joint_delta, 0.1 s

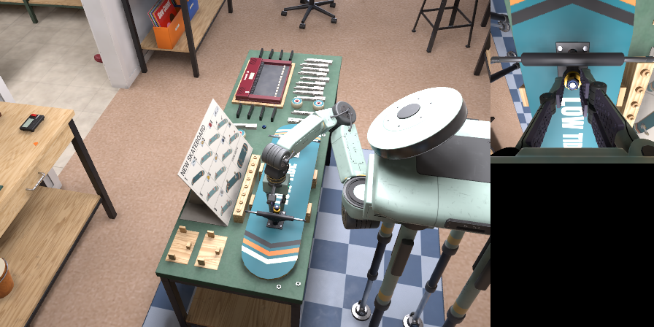R joints 76 105 -59 135 -57 100 -24, 508 -17 127, 0 0 -100, 100 -1 0, 23. Torso joints 601. Base. Camera 310 915 1346, 21 -66 -72, -97 -24 -7

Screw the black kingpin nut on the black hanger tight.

R515526495503507474597489 B500500500
